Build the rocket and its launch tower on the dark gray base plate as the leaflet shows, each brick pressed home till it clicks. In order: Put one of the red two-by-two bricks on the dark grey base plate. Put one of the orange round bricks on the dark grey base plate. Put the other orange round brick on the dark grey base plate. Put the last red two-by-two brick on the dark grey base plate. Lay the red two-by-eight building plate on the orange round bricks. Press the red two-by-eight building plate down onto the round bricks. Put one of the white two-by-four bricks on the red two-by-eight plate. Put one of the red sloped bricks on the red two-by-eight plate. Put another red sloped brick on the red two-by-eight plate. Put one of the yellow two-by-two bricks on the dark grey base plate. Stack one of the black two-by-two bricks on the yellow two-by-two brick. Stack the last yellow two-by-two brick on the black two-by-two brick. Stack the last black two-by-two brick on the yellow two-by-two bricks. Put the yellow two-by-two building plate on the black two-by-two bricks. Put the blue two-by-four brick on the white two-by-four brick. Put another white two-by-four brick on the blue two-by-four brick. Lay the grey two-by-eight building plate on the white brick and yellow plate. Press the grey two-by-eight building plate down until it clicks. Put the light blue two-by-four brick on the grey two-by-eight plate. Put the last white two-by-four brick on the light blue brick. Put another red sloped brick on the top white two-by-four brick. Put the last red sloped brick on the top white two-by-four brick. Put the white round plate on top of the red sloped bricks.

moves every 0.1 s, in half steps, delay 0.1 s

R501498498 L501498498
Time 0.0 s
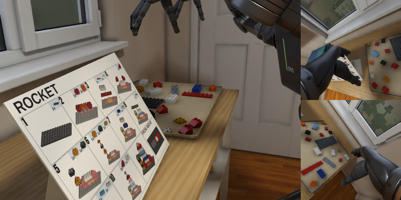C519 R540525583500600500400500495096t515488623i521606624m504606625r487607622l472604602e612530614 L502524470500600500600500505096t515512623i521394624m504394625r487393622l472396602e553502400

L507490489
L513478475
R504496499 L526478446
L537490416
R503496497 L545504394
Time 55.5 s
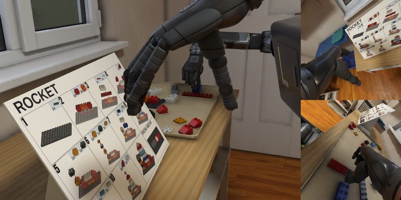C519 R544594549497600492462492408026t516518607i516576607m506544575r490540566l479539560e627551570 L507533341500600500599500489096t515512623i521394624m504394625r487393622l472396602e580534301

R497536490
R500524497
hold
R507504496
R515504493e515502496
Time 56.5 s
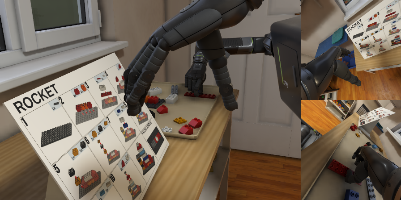C519 R546600545494599488462486408026t515519606i516576607m506544575r490540566l479539560e630553569 L507533341500600500599500489096t515512623i521394624m504394625r487393622l472396602e580534301

R504466505503500497500t502499501
R504456517512500495500t501499500
R509458529518500493500t499500500
R509474532518500493500t499500500
R508490528513500494500
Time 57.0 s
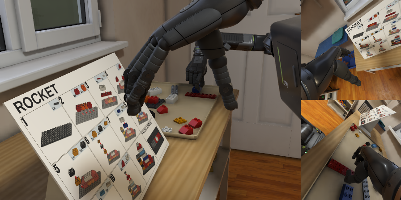C519 R548593548497600495462494408026t516518606i516576607m506544575r490540566l479539560e631553569 L507533341500600500599500489096t515512623i521394624m504394625r487393622l472396602e580534301

R504502517509500495500
R502504509
hold
hold
hold
R503506500
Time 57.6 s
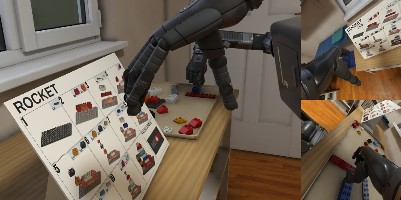C519 R549593552500600500462500408026t516518607i516576607m506544575r490540566l479539560e630552569 L507533341500600500599500489096t515512623i521394624m504394625r487393622l472396602e580534301

R503514500
R503526500500502500500
R501532502
R501534502e504498499
R501530502e503494500
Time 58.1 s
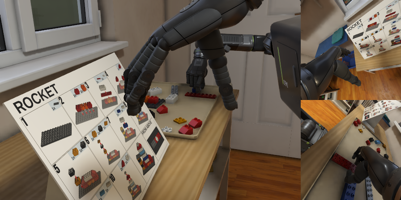C519 R549598552500600500461500408026t516518607i516576607m506544575r490540566l479539560e631553569 L507533341500600500599500489096t515512623i521394624m504394625r487393622l472396602e580534301

R502522499
R502514499t500503500i500498501
R499506498t501505500i501495501
R500502500
Ri500495500
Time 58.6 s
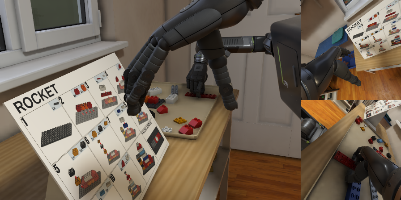C519 R549603552500600500461500408022t517521607i517572608m506544575r490540566l479539560e631552569 L507533341500600500599500489096t515512623i521394624m504394625r487393622l472396602e580534301

Ri500494500
Rt500501500i500494500
Rt500503500i501494500
Rt499500499i500499499
Rt500502499i501497498m500500499l500500499
Rt500503499i501496498m500500497r500500498l500500498
